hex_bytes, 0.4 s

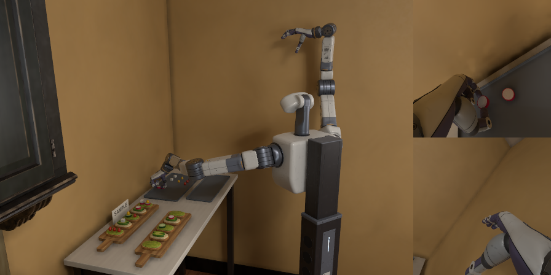R 479 3 2111, -60 72 35, -61 -69 40, 96, tips 15 -12 123, 21 106 124, 4 106 125, -13 107 122, -28 104 102. L -316 844 2035, 0 100 0, 97 0 -22, 13, tips 17 -26 106, 18 -65 108, 7 -44 66, -10 -41 59, -21 -41 53. Base. Camera 871, -1 25 97, 100 2 0

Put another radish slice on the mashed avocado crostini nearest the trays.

8008008008008008000008008008008008008008008008008008008008008008005549AC4D57F78065DDE258088047F480080080080080481A7FF7F380D7F97FF80D800800800
